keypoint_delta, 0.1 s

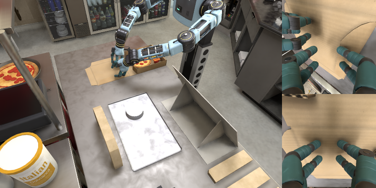R -180 787 1035, -27 95 -14, 46 0 -89, 32, tips 19 -24 131, 19 24 131, -19 23 131, -19 -23 131. L -164 769 926, -57 75 32, 35 58 -73, 38, tips 19 23 129, 19 -31 131, -19 -31 131, -19 31 131. Base. Camera 811, 0 73 68, 100 0 0

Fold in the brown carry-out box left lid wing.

R501512500493500510506500487t500495501i500509502m500501500r500500500 L499504500500503498497497504t500504502i500500500m500500500r500500500 B500500500
